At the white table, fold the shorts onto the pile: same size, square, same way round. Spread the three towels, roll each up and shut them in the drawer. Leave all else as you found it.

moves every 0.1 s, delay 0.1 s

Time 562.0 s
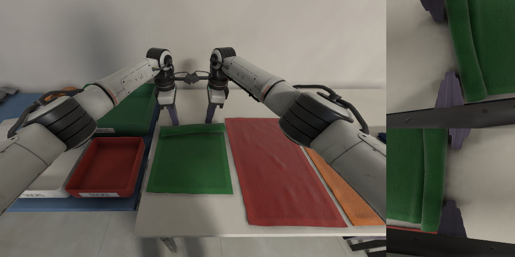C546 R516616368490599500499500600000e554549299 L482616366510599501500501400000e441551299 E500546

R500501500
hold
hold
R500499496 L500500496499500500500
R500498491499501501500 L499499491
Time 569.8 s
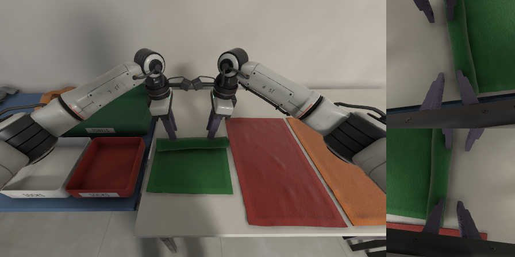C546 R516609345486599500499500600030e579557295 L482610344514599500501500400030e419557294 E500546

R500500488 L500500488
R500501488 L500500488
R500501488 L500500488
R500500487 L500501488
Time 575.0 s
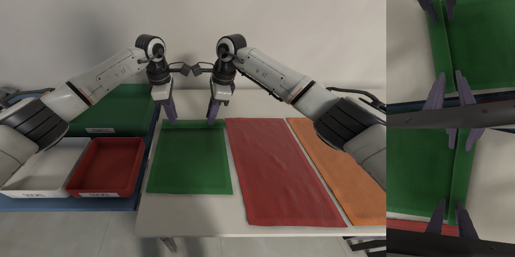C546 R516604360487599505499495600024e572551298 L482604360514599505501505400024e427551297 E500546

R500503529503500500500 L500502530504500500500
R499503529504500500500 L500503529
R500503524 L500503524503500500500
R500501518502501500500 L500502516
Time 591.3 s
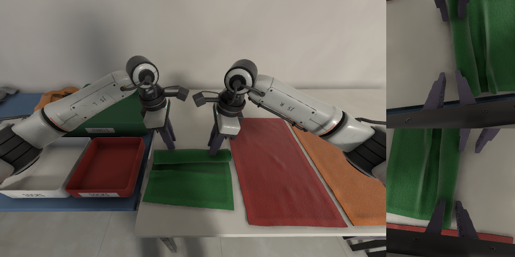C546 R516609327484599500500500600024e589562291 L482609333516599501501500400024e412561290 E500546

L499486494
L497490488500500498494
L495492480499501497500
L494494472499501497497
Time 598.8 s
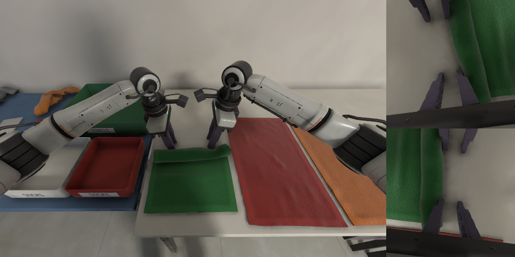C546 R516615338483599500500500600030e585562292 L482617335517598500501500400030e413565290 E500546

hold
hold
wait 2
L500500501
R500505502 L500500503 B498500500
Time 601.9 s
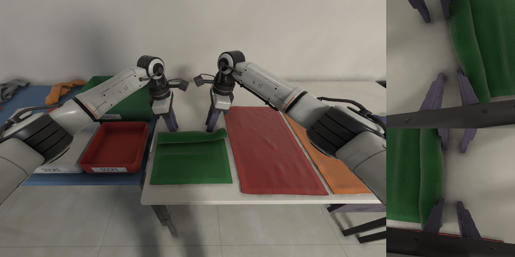C546 R516614359483599499500501600030e569554298 L482617355517598500501500400030e426559296 E500546

R500501512
R499502510
R500504508
R500506505
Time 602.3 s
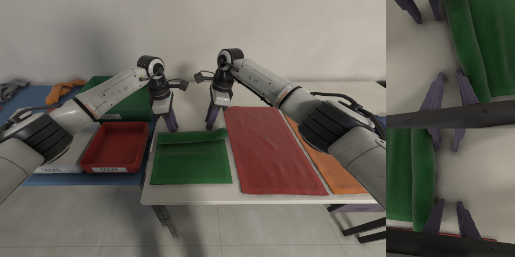C546 R516615363483598499500501600030e565553298 L482617355517598500501500400030e426559296 E500546

R500505502
R500503500
hold
hold
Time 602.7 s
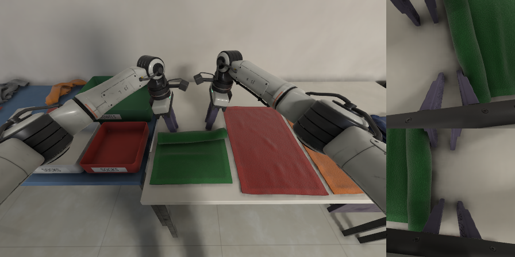C546 R516616364483599499500500600030e563553299 L482617355517598500501500400030e426559296 E500546

hold
R500500497
R500500494
R500500491
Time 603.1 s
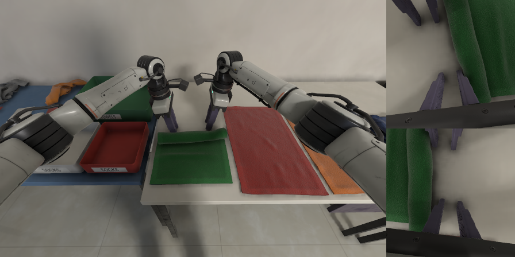C546 R516616364483599500500500600030e564553298 L482617355517598500501500400030e426559295 E500546

R500498489
R500496488
R500495489
R500493490
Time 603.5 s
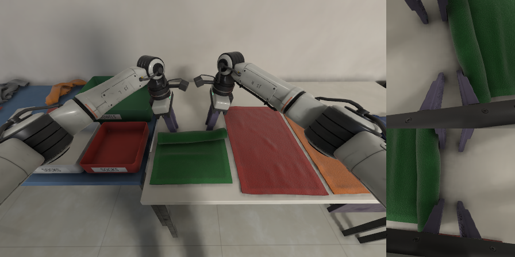C546 R516615359483599500500500600030e569555298 L482617355518598500501500400030e426559296 E500546

R500492491
R500491491 L500498498
R501492491 L500496495
R500492491 L500494493
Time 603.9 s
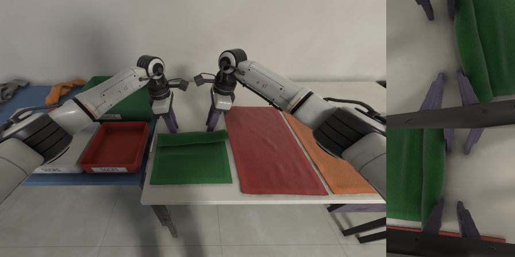C546 R516611355483599500500500600030e574556297 L482616354517598500501500400030e425559295 E500546

R500493490 L500493491
R500493489 L500492491
R500494489 L500492491
R500496489 L500492491
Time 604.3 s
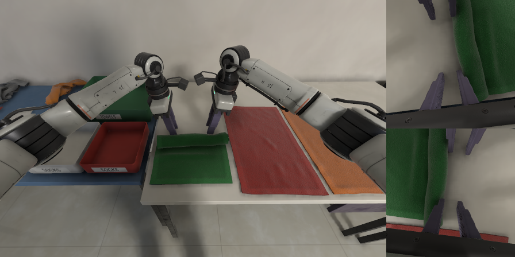C546 R516609351483599500500500600030e577556296 L482613351517598500501500400030e423559295 E500546

R500498488 L500492491
R500499488 L500492491
R500499488 L500493490
R499499487 L500494490
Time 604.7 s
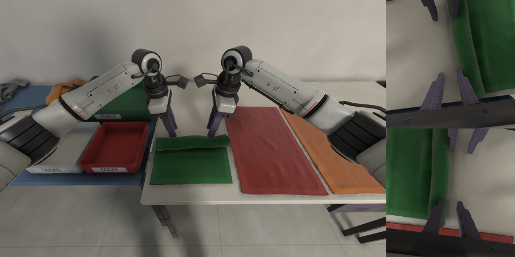C546 R516608346483599500500500600030e581557295 L482610347517598500501500400030e420558294 E500546

R500499487 L500496489
R500500488 L500497489
R500500488 L500498488
R500500488 L500498488
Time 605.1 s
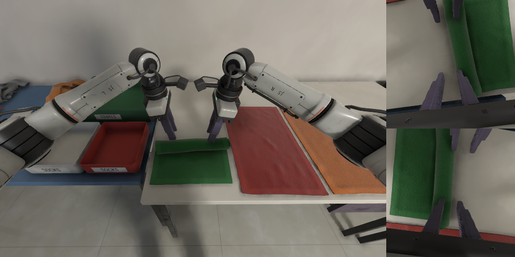C546 R516607340483598500500500600030e584558294 L482608343517598500501500400030e417559293 E500546

R500500488 L500499488
R500500488 L500500488
R500500488 L500500488
R500499487 L500500488
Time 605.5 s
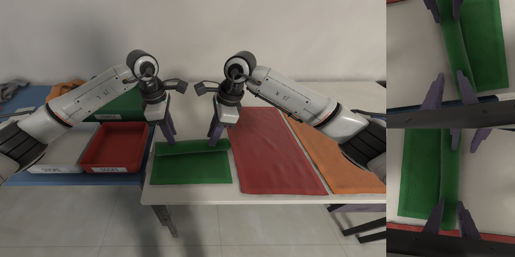C546 R516607335483599500500500600030e587559293 L482608337517598500501500400030e414560292 E500546

R500499487 L500500488
R500500488 L500499488
R500500488 L500499488
R500500488 L500500488
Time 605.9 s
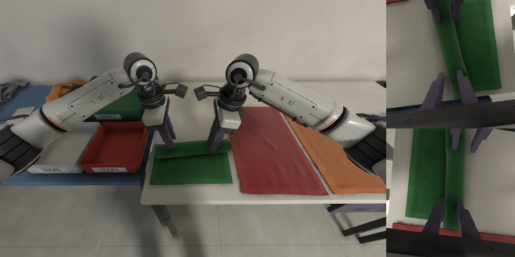C546 R516607330483599500500500600030e589560291 L482607332517598500501500400030e412561290 E500546

R500499488 L500500488
R500499487 L500500488
R500499488 L500499488
R500500491 L500499491
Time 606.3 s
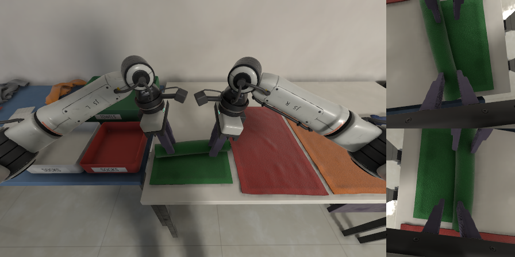C546 R516607324483599500500500600030e591561290 L482607327517598500501500400030e409562289 E500546

R500500493 L500500494
L500500497
hold
L500500500
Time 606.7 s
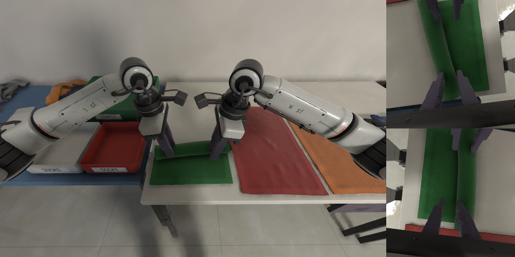C546 R516607322483599500500500600030e592562289 L482607324517598500501500400030e408563288 E500546

hold
R499499500
R499495501
R500492504
R501492510
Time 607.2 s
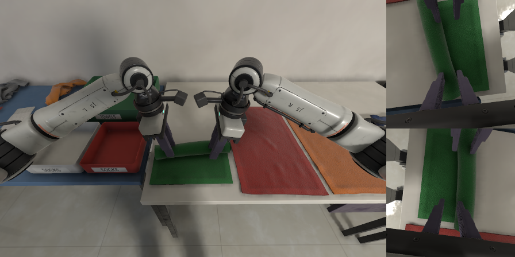C546 R516605322483599500500500600030e592561290 L482607324517598500501500400030e408563288 E500546

R500495515
R500497519
R500498522
R500498524
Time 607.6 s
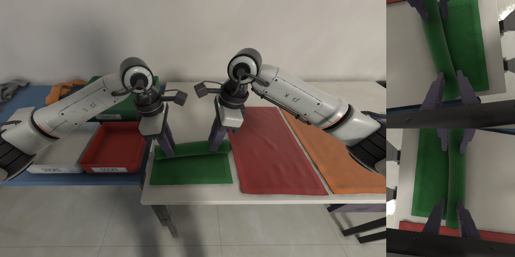C546 R516603329483599499500501600030e590559291 L482607324517598500501500400030e408563288 E500546

R500498525501500500500
R500499525
R500500524
R500504521
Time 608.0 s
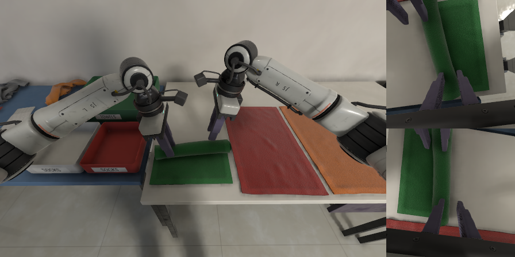C546 R516603340483598499499500600030e585556294 L482607324517598500501500400030e408563288 E500546

R500509519
R500514513
R500517506
R500520501
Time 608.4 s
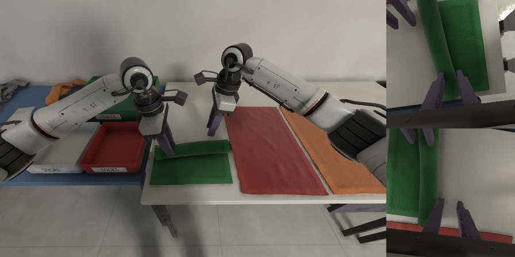C546 R516608347483599500499500600030e580557295 L482607324517598500501500400030e408563288 E500546

R500520500 L500499500
R500518499 L500495502
R500514499 L500491504
R500508499 L500491509
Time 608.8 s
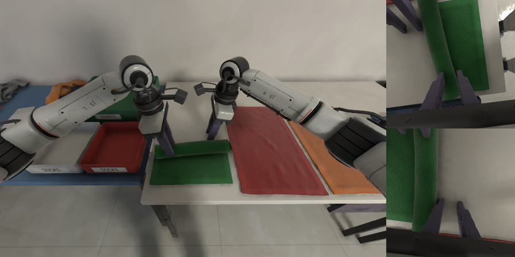C546 R516615346483599500499500600030e581559294 L482606325517598500501500400030e409562289 E500546

L500494515
L500496521
L500497524501500500500
L500499525
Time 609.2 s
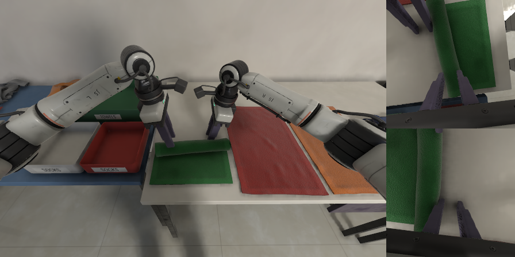C546 R516617346483599500499500600030e581561294 L482603332517598500500499400030e411560291 E500546

L500500525
L500503523
L500508520
L500513514
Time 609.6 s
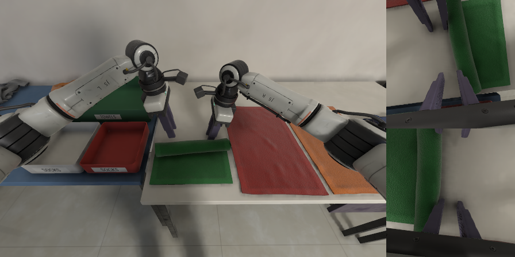C546 R516617346483599500500500600030e581560294 L482604342518598500500500400030e416557293 E500546

L500517507
L500520502
L500521500
L500519499
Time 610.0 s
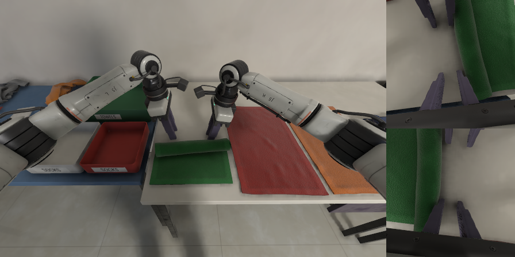C546 R516616346483599500500500600030e581560294 L482611345517598500500500400030e418559293 E500546

L500514498
L500508499
hold
L500500500
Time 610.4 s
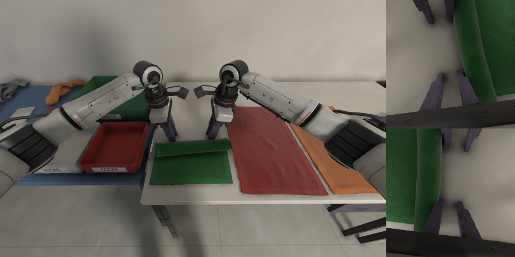C546 R516617346483599500500500600030e581560294 L482617345517598500500500400030e418562292 E500546

hold
R500500499500500501500
R500498497500500502500 L500499497500500499500
R501496495500500504500 L500498494500500498500
R501494493 L499497491500500498500
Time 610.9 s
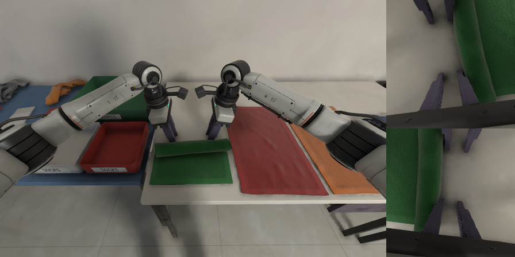C546 R516616345481598500499500600030e582561294 L482616344518598501500500400030e417562292 E500546

R500493491 L499496490499501498500
R500492491 L500494490
R500491491 L500492491
R500491491 L500491491
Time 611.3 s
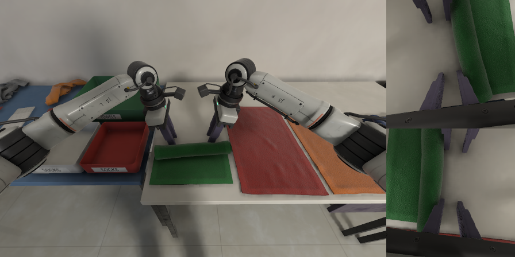C546 R516613342479598500500500600030e585561292 L482614340521598500500500400030e414563291 E500546

R500492491 L500491491
R500492490 L500492491
R500493490 L500492491
R500494489 L500493491
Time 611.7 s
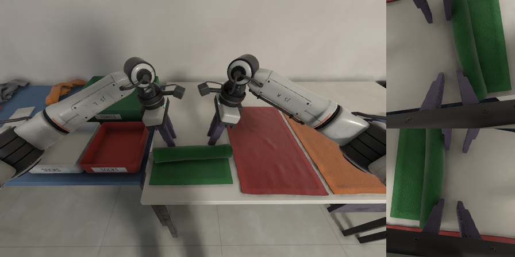C546 R516609338479598500500500600030e587560292 L482610336521598500500500400030e412562290 E500546

R500495488 L500493490
R500497488 L500494489
R500498488 L500496489
R500498488 L500498489
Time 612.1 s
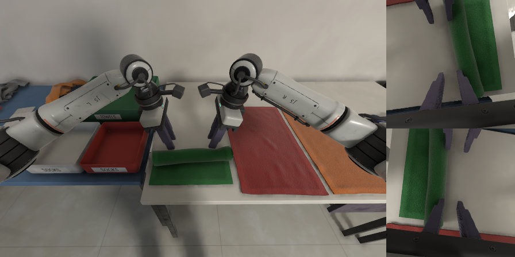C546 R516607333479598500500500600030e590560291 L482607332521598500500500400030e410562289 E500546

R500499488 L500498488
R500499488 L500498488
R500499487 L500499488
R500500487 L500499488
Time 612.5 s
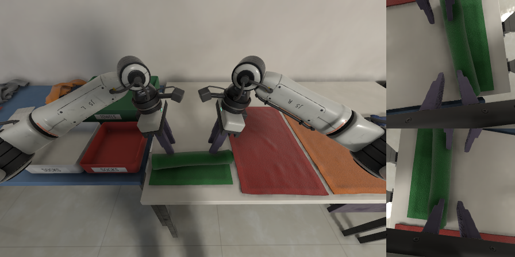C546 R516607326479598500500500600030e593561289 L482607326521598500500500400030e407563288 E500546

R500500488 L500500488
R500500488 L500500488
R500500487 L500500488
R500500487 L500499488
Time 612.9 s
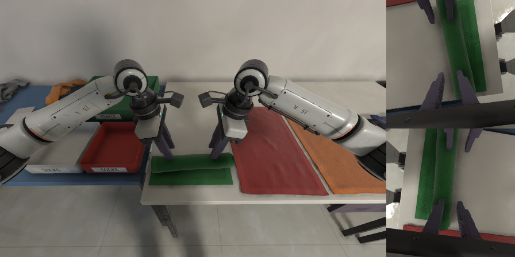C546 R516607322479598500500500600030e594562288 L482607321521598500500500400030e406563287 E500546

R500499488 L500499488
R500499488 L500500488
R500499488 L500500488
R500500488 L500499488
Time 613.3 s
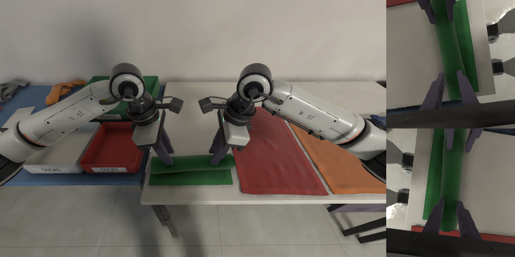C546 R516606316479598500500500600030e596563287 L482606316521598500500500400030e404564286 E500546

R500500488 L500499488
R500500490 L500500488
R500499493 L500500488
R500499496 L500500490
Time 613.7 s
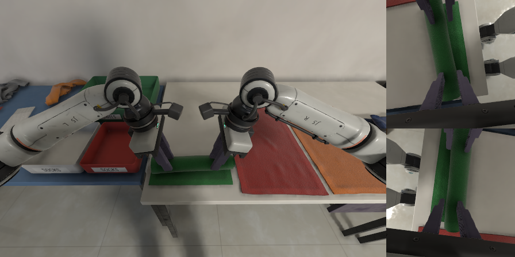C546 R516606312479598500499500600030e597563286 L482606310521598500500500400030e402565284 E500546

L500499493
hold
hold
hold
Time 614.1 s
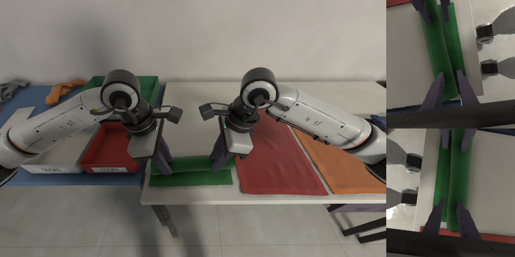C546 R516606311479598500500500600030e597563286 L482606308521598500500500400030e402565284 E500546

hold
L500500500
R500498501
R500493503
R500491507500500500503
R500493513500500501500
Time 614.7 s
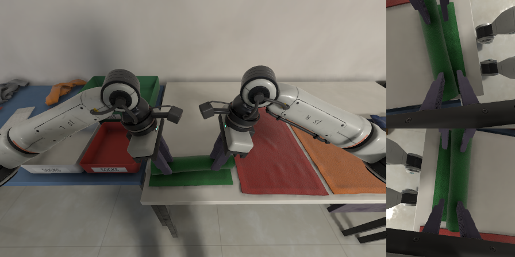C546 R516605312479598500499500600030e597563286 L482606308521598500500500400030e402565284 E500546

R500495519500500501504
R500496524500500502500
R499497526
R500498525
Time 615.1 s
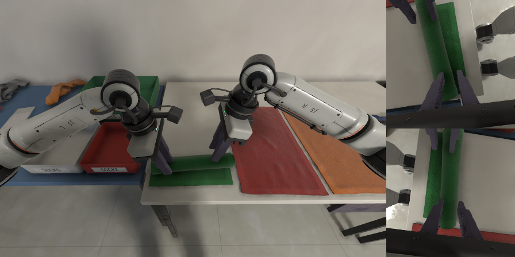C546 R516602321477597500499500600034e595560289 L482606308521598500500500400030e402565284 E500546

R500502524501500501500
R500508522501500501503
R500513517
R500517509
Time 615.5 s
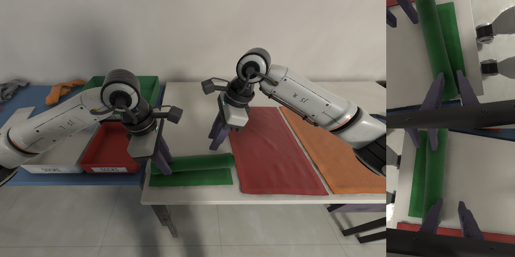C546 R516603330476597500499500600037e592560290 L482606308521598500500500400030e402565284 E500546

R500520502
R501522499500501500500
R500521499 L500498501
R500517499 L500493502
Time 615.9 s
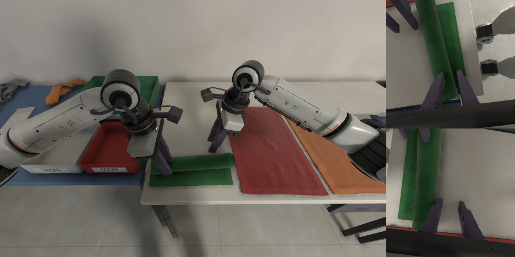C546 R516611332476597500500500600037e592563289 L482606308521598500500500400030e402565284 E500546

R500511499 L500491506
L500493511500499499500
L500496516500499498503
L500497521
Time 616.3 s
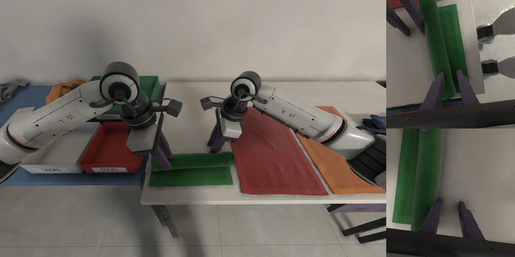C546 R516616332476597500500500600037e592566288 L482603311521598500500500400030e402563285 E500546

L500497524501500499505
L500498524501500499500
L500499523500500499500
L500500522500500499500
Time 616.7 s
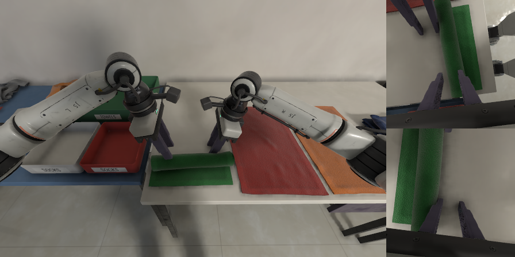C546 R516616332476597500500500600037e592566288 L482602321523597500500500400035e405562287 E500546

L500504520
L500510518
L500514513
L500517506
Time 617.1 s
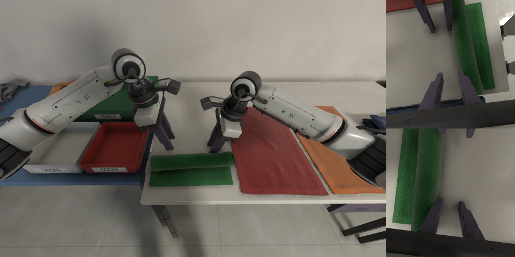C546 R516616332476597500500500600037e592566288 L482604330524597500500499400035e408562288 E500546

L500519501
L500520499
L499519498
L500516499
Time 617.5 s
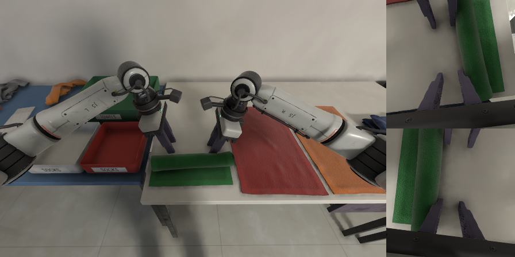C546 R516616332476597500500500600037e592566288 L482612331524597500500500400035e408565287 E500546

L500511499
hold
hold
hold
